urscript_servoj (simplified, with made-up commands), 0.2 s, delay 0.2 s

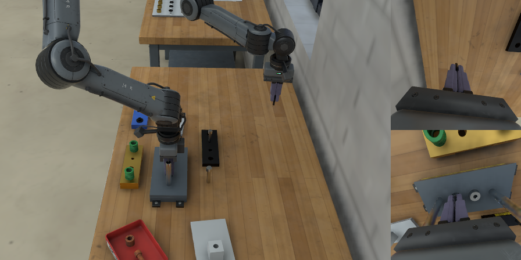R joints 38 35 -94 88 -48 -39 86, 293 -169 54, 0 0 -100, -69 73 0, 8. L joints -9 0 -3 99 41 -89 89, 360 279 141, 0 0 -100, -80 -60 0, 5. Torso joints 731. Base. Camera 992 -834 963, -53 59 -62, 73 68 2
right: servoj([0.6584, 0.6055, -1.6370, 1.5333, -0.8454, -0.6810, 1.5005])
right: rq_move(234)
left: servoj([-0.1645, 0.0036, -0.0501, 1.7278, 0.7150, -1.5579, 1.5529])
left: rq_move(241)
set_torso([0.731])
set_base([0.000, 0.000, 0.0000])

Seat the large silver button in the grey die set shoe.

right: servoj([0.6922, 0.6708, -1.6217, 1.6896, -0.9549, -0.7184, 1.5123])
right: rq_move(231)
left: servoj([-0.1656, 0.0088, -0.0547, 1.7334, 0.7173, -1.5641, 1.5559])
left: rq_move(255)
set_torso([0.730])
set_base([0.000, 0.000, 0.0003])
